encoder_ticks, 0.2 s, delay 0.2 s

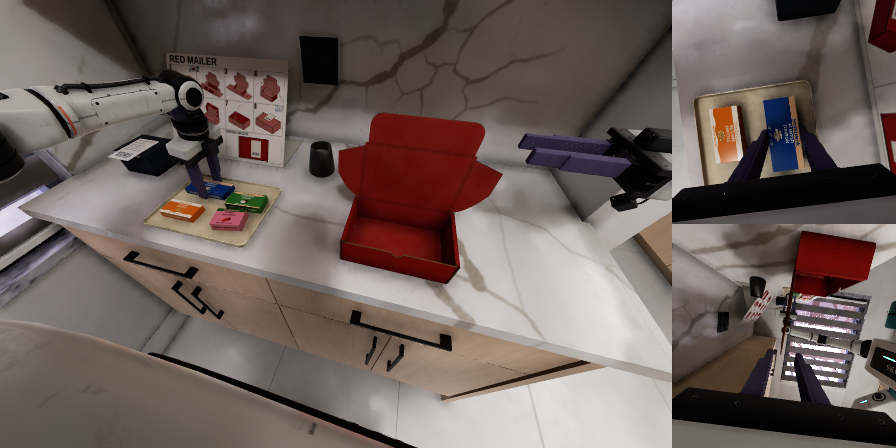R joints 66 45 -49 54 152 -89 98, 564 -199 1156, -1 100 0, -100 -1 0, 39. L joints 100 55 -109 65 88 -85 101, 539 511 940, -1 21 -98, 100 2 0, 54. Torso joints 379. Base. Head 16 48. Camera 146 22 1347, 65 19 -74, 28 -96 0
2803,2556,1486,2667,3781,1039,3168,39,3181,2671,809,2786,3050,1085,3194,54,379,0,0,2048,2231,2592

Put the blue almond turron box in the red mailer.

2803,2555,1486,2667,3780,1040,3168,39,3245,2664,796,2778,3068,1033,3178,46,379,0,0,2048,2230,2592
